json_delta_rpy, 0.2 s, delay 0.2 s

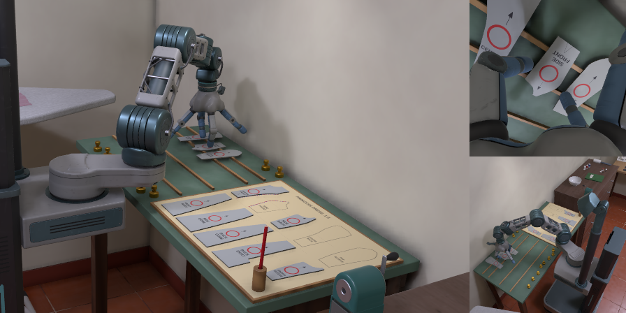R 573 253 32, 3 -1 -100, -22 -98 0, 64, tips 0 -42 158, 124 0 138, 0 42 158, -124 0 138. Base. Camera -473 -1566 770, 50 79 -35, 86 -51 7

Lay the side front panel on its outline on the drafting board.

{"arm": {"position": {"x": 0.1, "y": 0.0, "z": -5.6}, "grip": 0.34, "thumb": {"thumb_x": 0.0, "thumb_y": 6.1, "thumb_z": 0.0}, "middle": {"middle_x": 0.0, "middle_y": -5.1, "middle_z": 0.1}}}
